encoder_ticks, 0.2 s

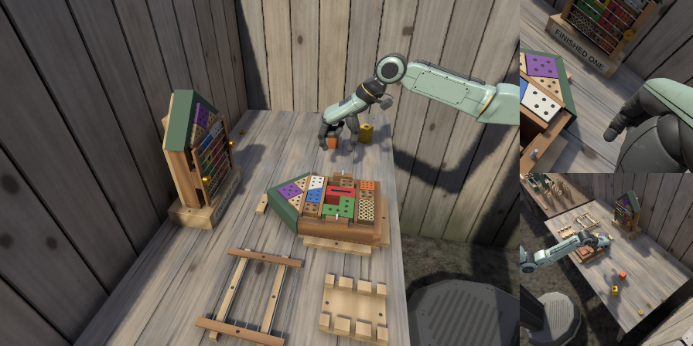R joints -14 6 100 11 -71 -16, 581 182 137, -1 1 -100, 87 50 0, 35, tips 19 18 149, 20 91 150, 8 52 89, -14 48 80. Torso joints 831. Base. Camera 168 874 637, 60 -53 -59, -71 -70 -10
1890,2117,3190,2173,1241,1865,35,19,18,149,20,91,150,8,52,89,-14,48,80,831,0,0,2048

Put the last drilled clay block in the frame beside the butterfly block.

1974,2153,3128,2222,1249,1766,33,19,20,149,20,89,150,7,52,90,-13,48,80,831,0,0,2048
